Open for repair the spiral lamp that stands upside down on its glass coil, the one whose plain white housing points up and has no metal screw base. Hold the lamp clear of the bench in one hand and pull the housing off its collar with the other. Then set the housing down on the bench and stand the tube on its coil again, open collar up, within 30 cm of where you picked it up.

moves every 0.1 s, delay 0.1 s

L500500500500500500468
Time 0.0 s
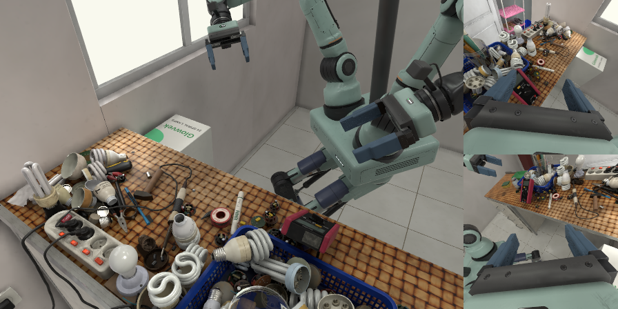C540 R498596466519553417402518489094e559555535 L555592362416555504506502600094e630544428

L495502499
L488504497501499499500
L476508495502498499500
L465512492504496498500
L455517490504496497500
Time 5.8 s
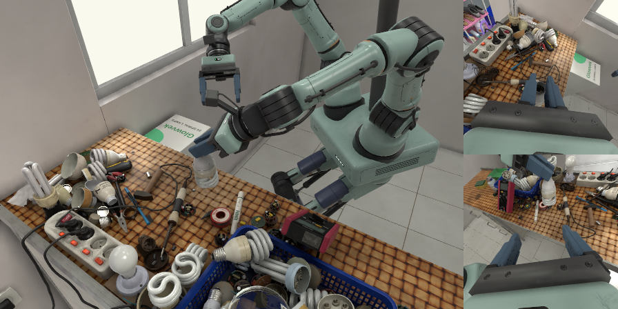C540 R491612426503559420400506500084e549561516 L480611386428561533537494593020e589559396

R491519448502505505500 L514502548496521503500
R493515460502504504500 L511501538497516503500
R495510473 L508501526498511502500
R497505485 L504501514
R498503493500501501500 L502501507499503500500
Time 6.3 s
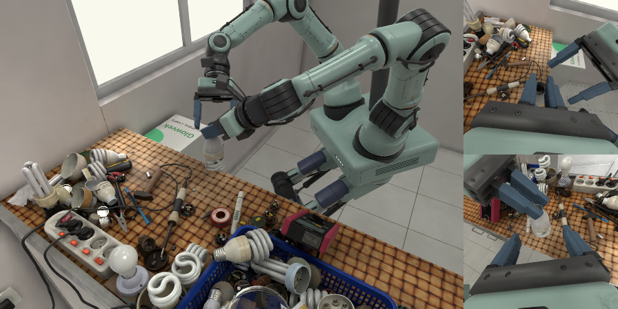C540 R488618410496562421400501505084e545566504 L484612401435560546557500582020e591557397

R499501497
hold
hold
hold
R500503495
R500507490500501499500
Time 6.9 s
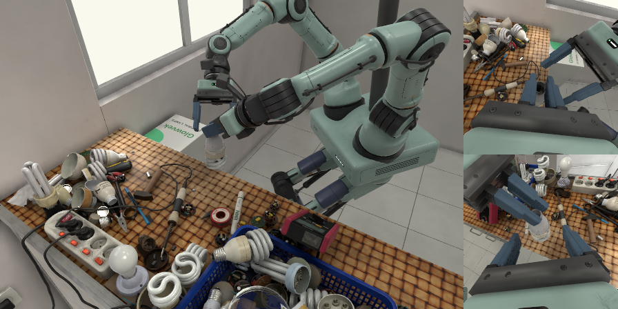C540 R487618409495562421400500506084e545566503 L485612402435561546558500582020e591557398

R501512483
R501515479500501498500
R501517476500502498500
R501517476
R501515480500501499500
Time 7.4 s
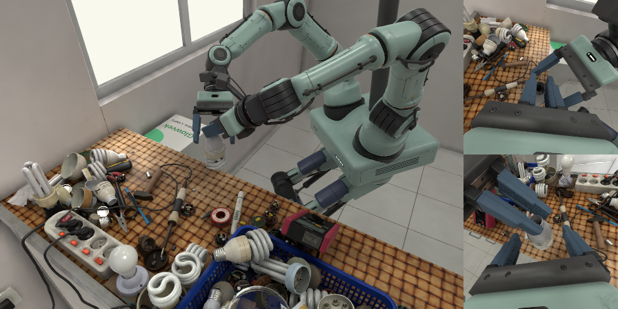C540 R487624400495562422400503508084e543571496 L485612402435561546558500582020e591557398

R501511485500501499500
hold
hold
hold
R500500500500500500460
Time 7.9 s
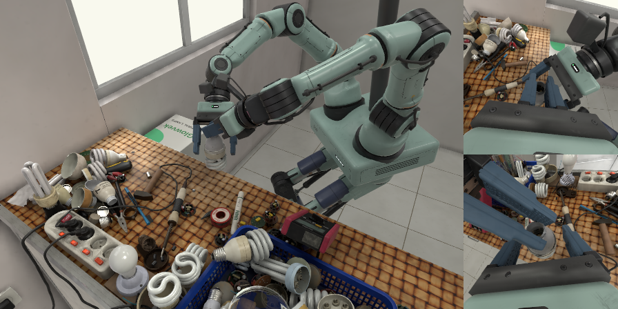C540 R488627396495562422400504509084e542573493 L485612402435561546558500582020e591557398

R500500500500500500460
R500500500500500500460
R500500500500500500490
R500500500500500500490
R500500500500500500490
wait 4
L500496500
L500492501
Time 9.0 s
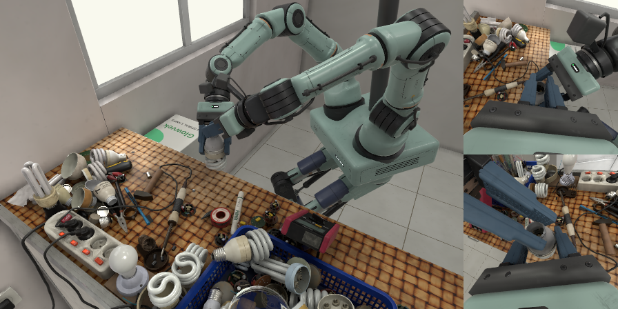C540 R488627396495562421400504509054e542573493 L485612402435561546558500582020e591557398

L500488501
R500502500500500500500 L500486501
L499484501
L499484501
L499484501
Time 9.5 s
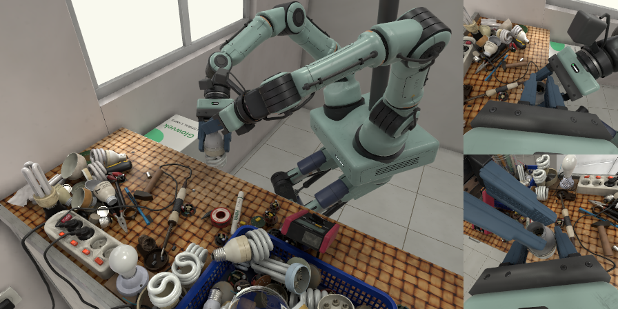C540 R487624396495560420400503509054e543572494 L485609402436562546558500581020e592556398

L500484501
R501515500
L500487500
hold
hold
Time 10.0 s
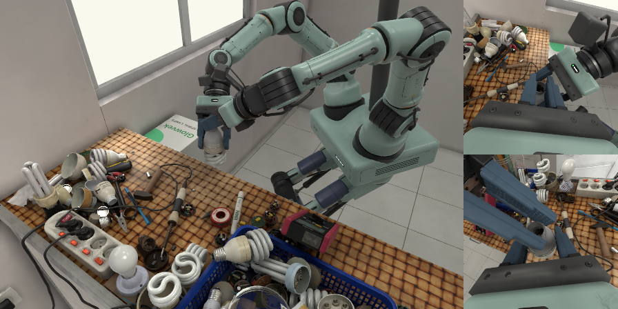C540 R487622396495560420400503509054e543572494 L484607402436562545558500581020e592556398

hold
L500489500
L500488500
hold
hold
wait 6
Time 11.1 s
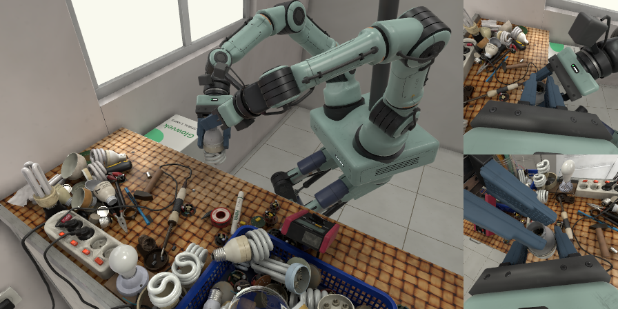C540 R487622396495559420400503509054e543572494 L484607402436562546558500581020e592556398

hold
hold
hold
hold
hold
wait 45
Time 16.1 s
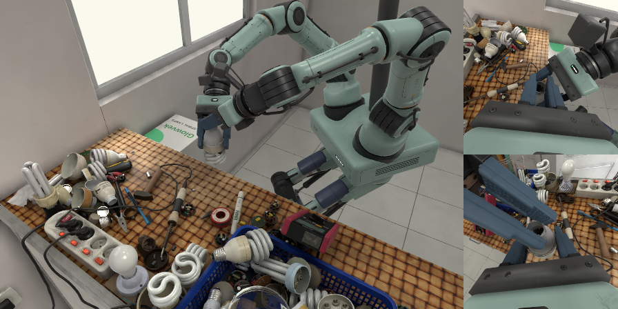C540 R487622396495559420400503509054e543572494 L484607402436562546558500581020e592556398

hold
hold
L500489500
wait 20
L500489500
hold
hold
hold
hold
hold
hold
hold
hold
hold
hold
hold
hold
hold
L499489500
hold
hold
L500490500
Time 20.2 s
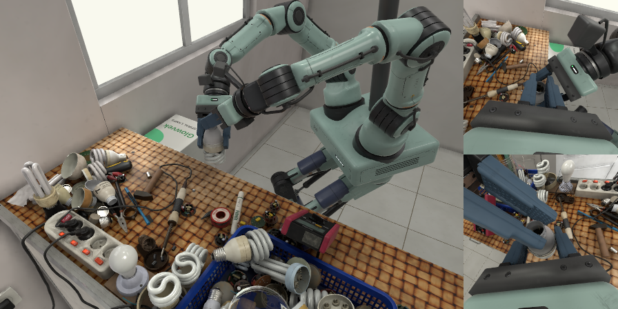C540 R487622396495559420400503509054e543572494 L484606402436562546558500581020e592556398

hold
hold
hold
hold
hold
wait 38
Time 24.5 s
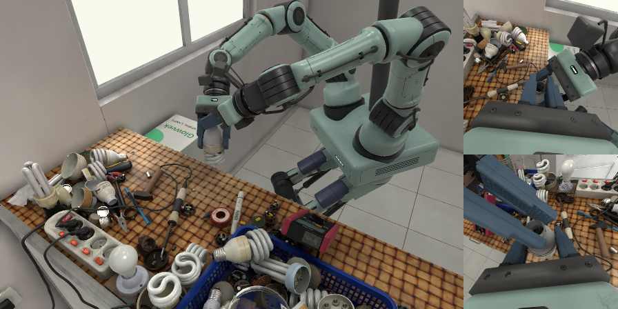C540 R487622396495559420400503509054e543572494 L484606402436562546558500581020e592556398

hold
hold
hold
hold
hold
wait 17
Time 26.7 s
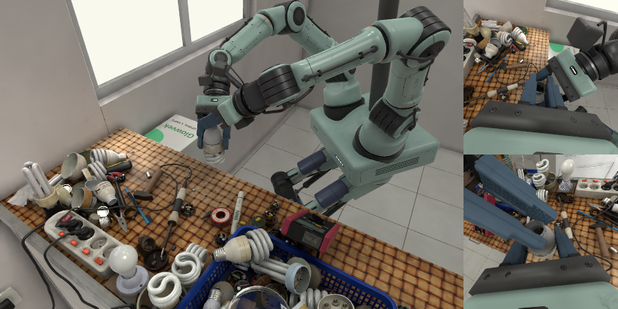C540 R487622396494560420400503509054e543572494 L484606403436562545558500581020e592556398

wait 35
L500491500
L500490500
hold
hold
hold
hold
hold
hold
hold
hold
L500490499
hold
hold
hold
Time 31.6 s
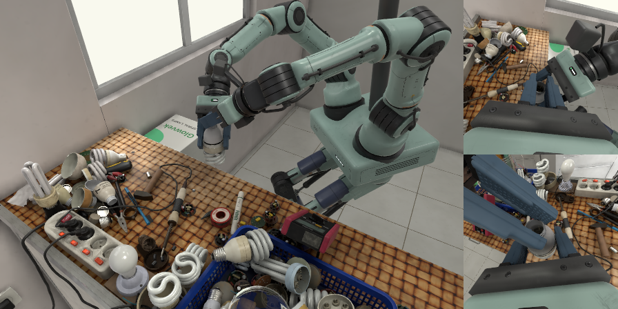C540 R487622396494560420400503509054e543572494 L484606403436562545558500581020e592556399

hold
hold
hold
hold
hold
hold
hold
L500490500
hold
hold
hold
hold
hold
hold
hold
hold
hold
L500490499
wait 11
L500490500
hold
hold
hold
L500490499
hold
hold
hold
hold
hold
hold
L500490499
hold
hold
hold
hold
hold
hold
L500490499
hold
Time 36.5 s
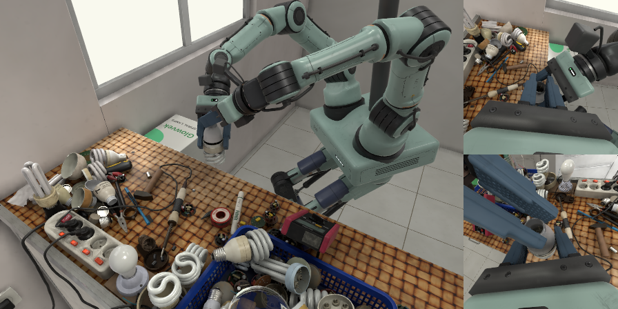C540 R487622396494560420400502509054e543572494 L484605403436562545558500581020e592556399

hold
hold
hold
hold
L500489499
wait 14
L501489499
hold
hold
hold
hold
hold
hold
L500490499502500502500
hold
hold
hold
hold
hold
hold
hold
L501489499
hold
hold
hold
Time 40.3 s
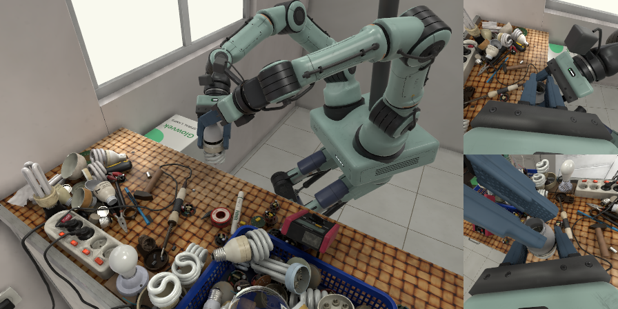C540 R487622396494560420400502509054e543571494 L484604403436562546558500581020e592556399

hold
hold
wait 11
L500489499
hold
hold
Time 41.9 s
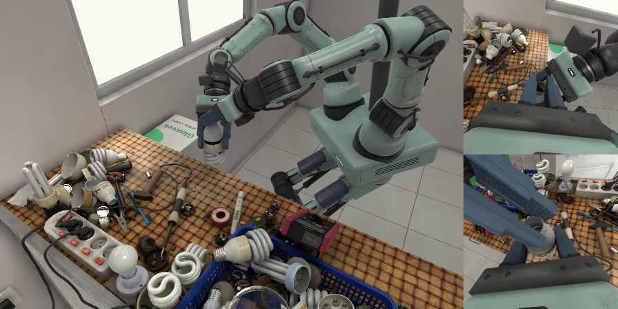C540 R487622396494559420400503509054e543572494 L484604403436562546558500581020e592556399

hold
hold
hold
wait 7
L501490499
hold
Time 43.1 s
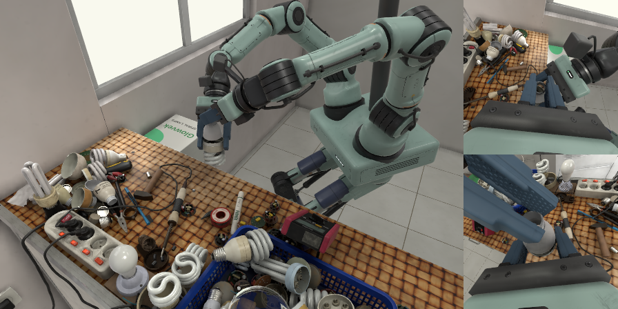C540 R487623396494559419400503509054e543572495 L484603402436561546558499581020e592556399

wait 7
L501494500
hold
hold
hold
hold
hold
hold
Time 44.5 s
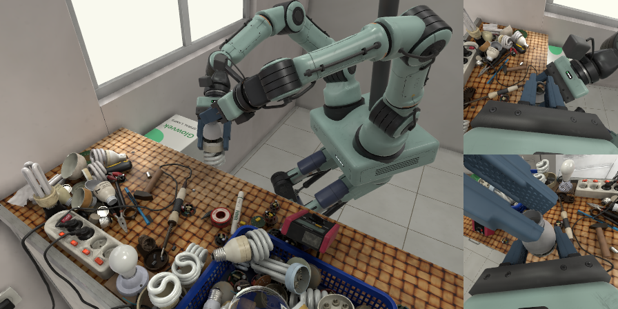C540 R487623396494559419400503509054e543572495 L484602402436561546558499581020e592556399

hold
hold
hold
hold
L501494499
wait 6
L501494500
hold
hold
hold
hold
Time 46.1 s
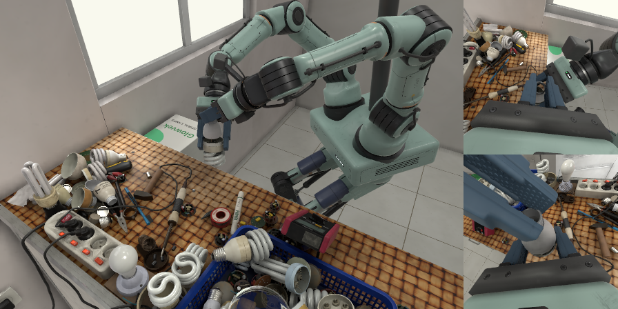C540 R487623396494559419400503509054e543572495 L484602402436561546558499582020e592555399

hold
hold
hold
L501505497
L501504498
hold
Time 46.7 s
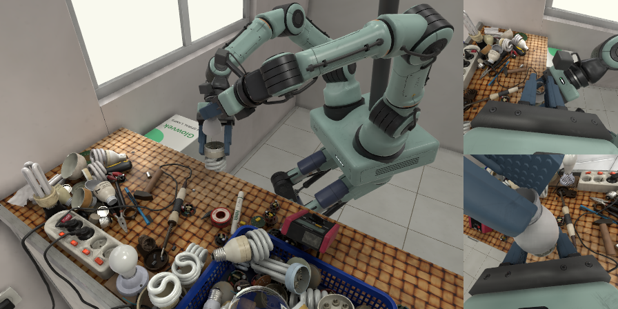C540 R488627396495562421400504509054e542573493 L484600403435560546558500581020e593555399

hold
hold
hold
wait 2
L500500500
hold
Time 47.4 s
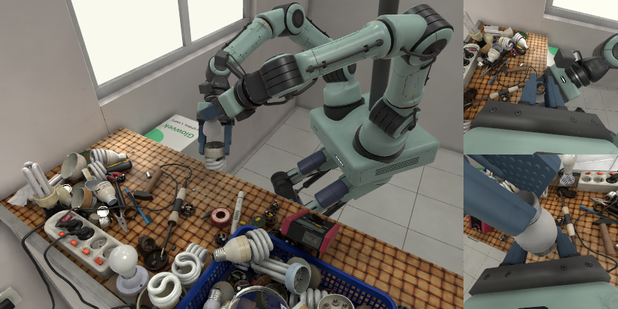C540 R488627396495562421400504509054e542573493 L484600402435561546558500581020e593555399

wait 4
L498499491
L497500480
R499503500501501499500 L494505464
R498506500502502498500 L492514455500499499500
R496511500503504496500 L492531457
R495514500504505494500 L493548466e484523478
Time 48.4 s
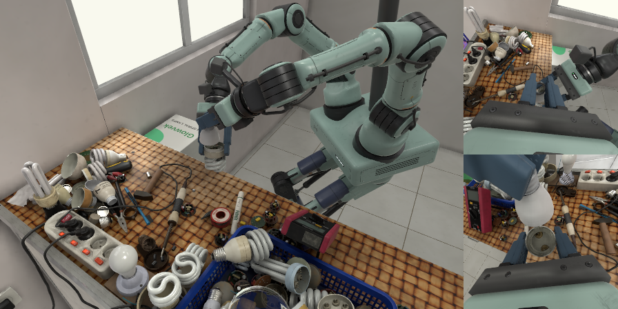C540 R487629396495563422401505510054e542574492 L482603390436561546558499582020e586561394

R493519501505506493500 L496560481
R493521501506507492500 L499566491
R493520501506507492500 L500566498
R495517501505506493500 L500564500
R496513501504504495500 L500555500
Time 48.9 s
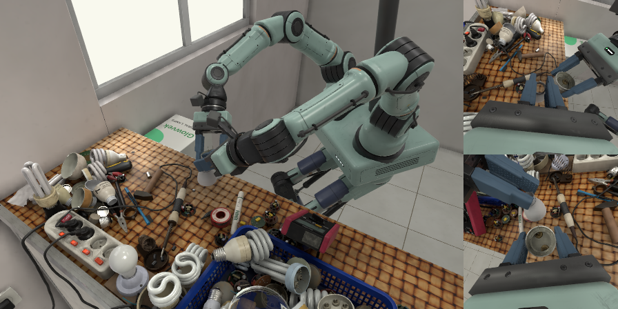C540 R484637396495569428403515520054e541578487 L480629384436561546558499582020e582569387

R497509500503503497500 L501544500
L501530500
R499502500 L501520500
L500511500
L500504501500500500532
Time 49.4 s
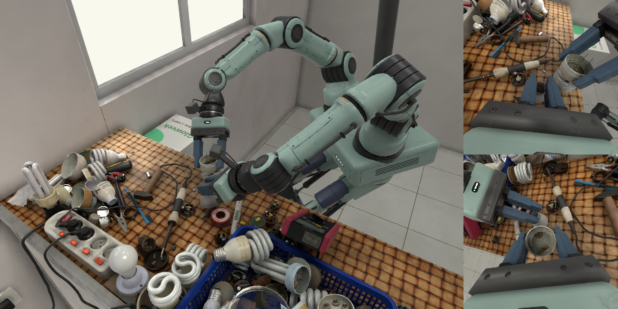C540 R483640397496572430405518524054e541580485 L481645383436561546557499582020e579574383

hold
R500500500500500499500
hold
hold
hold
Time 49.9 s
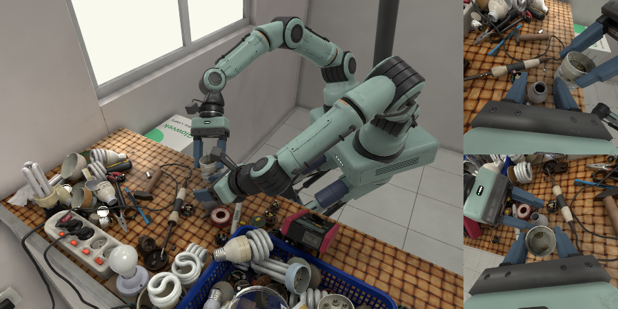C540 R483640397496572430405518524054e541580485 L481646384435561546557499582052e579574383

R500505500501500500500 L503495497
R499510499502501500500 L507489494
R499513499503501500500 L514478490
R500513498 L518470488
R500511499502500499500 L522461485
